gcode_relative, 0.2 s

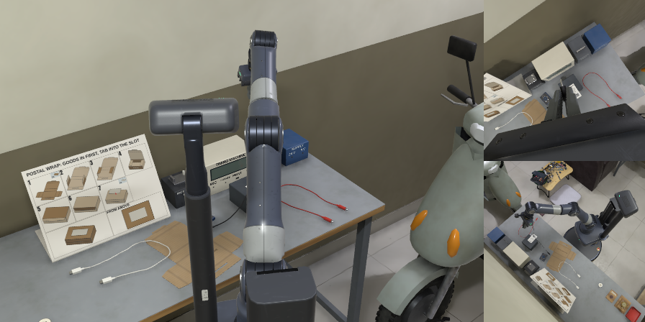R 663 -56 434, 40 9 -91, 21 -98 -1, 11. Base. Camera -1000 165 1241, 84 -9 -53, -12 -99 -2

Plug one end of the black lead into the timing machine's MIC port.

G91 G1 X0.1 Y3.5 Z-11.4 A0.0 B0.1 C0.7 S0.0
